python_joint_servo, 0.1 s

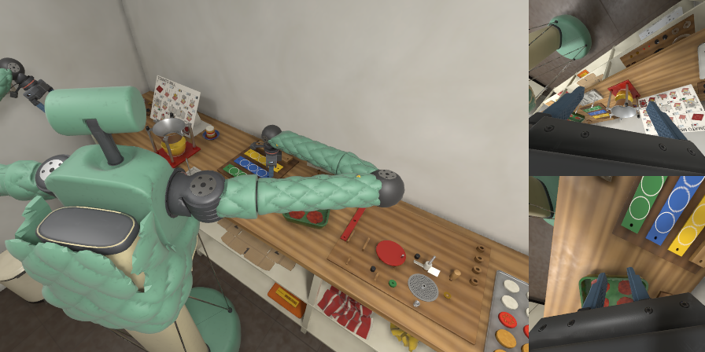R joints 101 82 -109 138 -96 82 -41, 494 -375 191, 1 1 -100, 99 13 1, 36. L joints 111 99 -90 110 116 -97 -56, 519 640 423, 12 -41 -90, 96 29 0, 110. Torso joints 764. Base. Camera -454 -516 1098, 70 13 -70, 17 -99 -1
right.servo_j([1.756, 1.427, -1.898, 2.416, -1.667, 1.439, -0.714])
right.gripper.move(0.036)
left.servo_j([1.933, 1.732, -1.563, 1.924, 2.033, -1.699, -0.981])
left.gripper.move(0.110)
torso.move(0.764)
base.move(0.000, 0.000, 0.000)

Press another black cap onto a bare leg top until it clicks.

right.servo_j([1.735, 1.555, -1.887, 2.422, -1.685, 1.460, -0.781])
left.servo_j([1.932, 1.731, -1.564, 1.922, 2.032, -1.699, -0.981])
